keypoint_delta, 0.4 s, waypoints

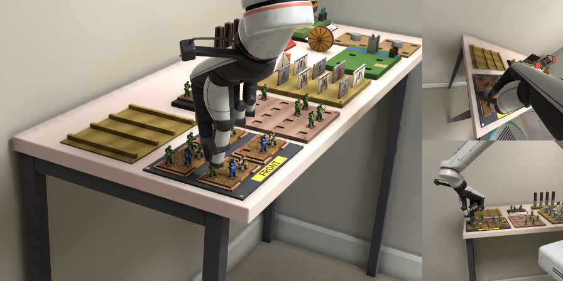R 25 449 993, 1 100 0, -36 0 93, 0, tips 21 54 177, 23 77 179, 9 62 105, -14 57 93, -30 55 84. Camera 501, 2 40 92, 100 -5 0

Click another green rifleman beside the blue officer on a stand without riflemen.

R501505501501500499501500499t500503499i501497499m500500492r500501493l500501494
